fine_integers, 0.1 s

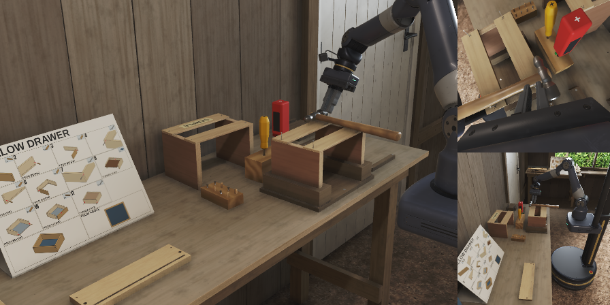R 529 -73 207, 12 47 -87, 98 -19 3, 12. Base. Camera -401 1343 714, 65 -67 -36, -73 -68 -3
52919,-7257,20737,-21401,-17734,-5814,1205,0,0,0

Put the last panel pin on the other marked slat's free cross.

53060,-6778,20953,-21756,-19070,-4316,2,1,6,-1
